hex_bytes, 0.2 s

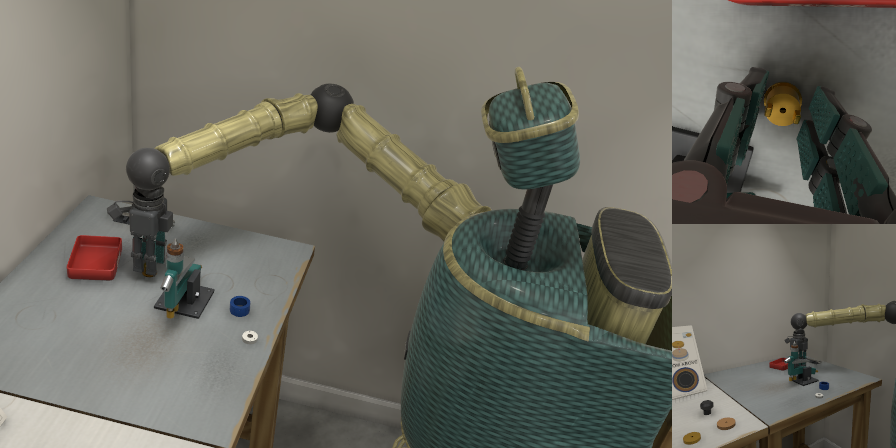R -288 997 1332, 0 100 0, 18 0 98, 37. Camera 1033, 7 54 84, 99 -13 0

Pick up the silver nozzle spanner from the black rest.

8268456D2800800800AC8
